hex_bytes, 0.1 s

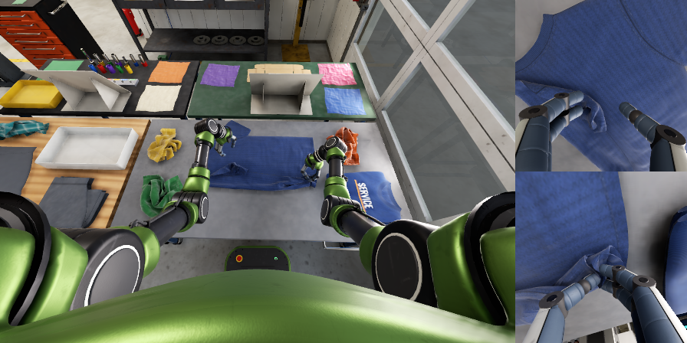R 281 885 427, -1 95 -31, 95 -9 -31, 0, tips 0 -9 144, 12 5 146, -12 4 146. L -163 809 563, 0 100 0, 73 0 69, 51, tips 0 34 145, 12 -33 147, -12 -33 147. Base. Head 0 62. Camera 1722, 0 88 47, 100 0 0

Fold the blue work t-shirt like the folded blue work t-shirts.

7C78177DE8128337FFFFF800800800800800800800800800800800800800800800999800800800800800800800800800800800800800800
